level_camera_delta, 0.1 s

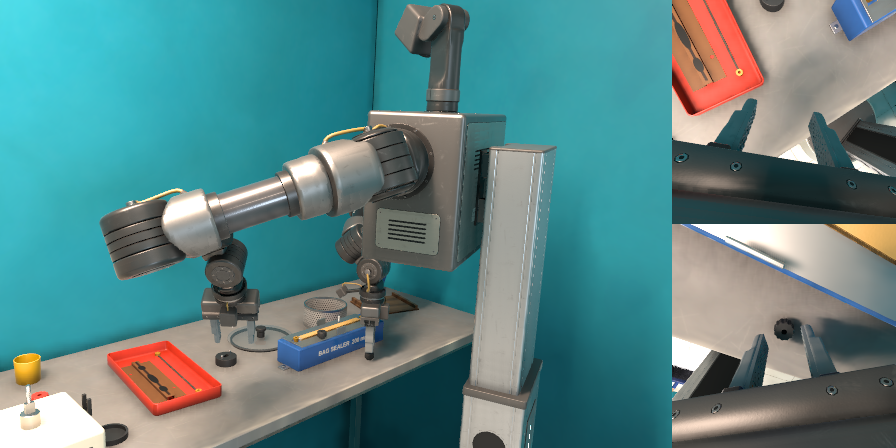R 112 613 1458, 0 100 0, 15 0 99, 39. L -197 487 1175, 0 90 44, 100 -1 1, 59. Base. Camera 656, 1 20 98, 100 -4 0

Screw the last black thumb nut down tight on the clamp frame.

R500517500500500500500 B500500500
